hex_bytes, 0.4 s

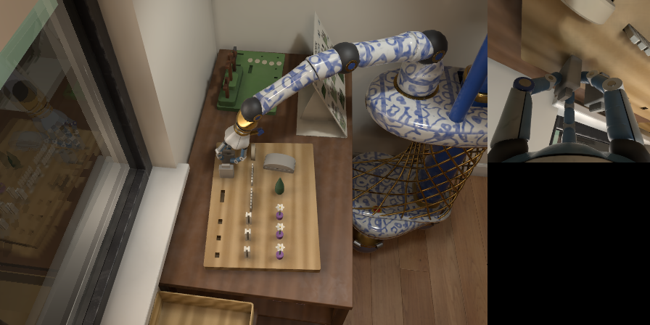R -101 1233 975, -37 93 2, -5 0 -100, 28, tips 0 -20 146, 19 13 147, -19 13 147. Base. Camera 1299, -3 79 61, 100 4 0

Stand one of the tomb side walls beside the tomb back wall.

7B27666AC800800800E85800800800800800800800800800800800800
